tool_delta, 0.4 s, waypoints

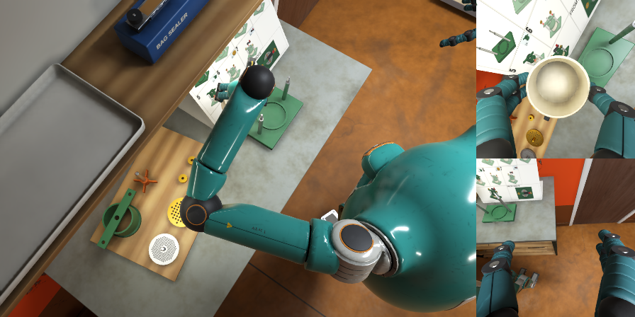R 564 736 603, -59 71 40, 56 0 83, 126, tips 0 -75 146, 12 74 147, -12 74 147. L -10 838 438, -18 93 32, 96 24 -14, 83, tips 0 54 145, 12 -45 146, -12 -46 146. Base. Camera 1048, -1 95 30, 100 1 0

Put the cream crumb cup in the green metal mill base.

R500500500500500500500t500500500i500500500m500500500 L552571492474501510485t500485500i500513499m500513499 B500500500
